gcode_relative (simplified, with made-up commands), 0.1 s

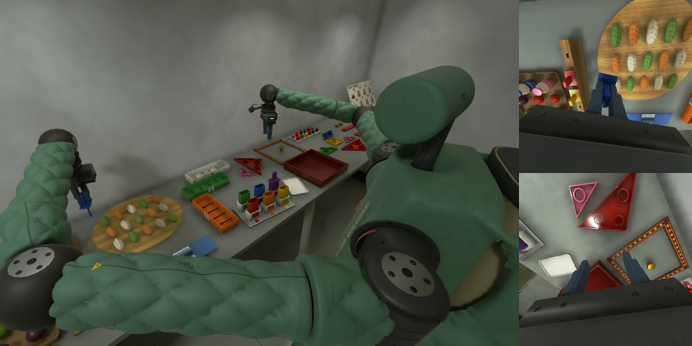R 662 -538 1001, 0 0 -100, 68 -73 0, 60. L 983 234 989, 1 1 -100, -61 -79 -1, 11. Base. Camera 180 552 1515, 37 -76 -54, -90 -44 2

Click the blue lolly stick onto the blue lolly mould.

T1 G91 G1 X-0.3 Y-0.4 Z0.0
T2 G91 G1 X-18.8 Y-20.2 Z-0.2 A0.0 B0.0 C-3.7 S6.5
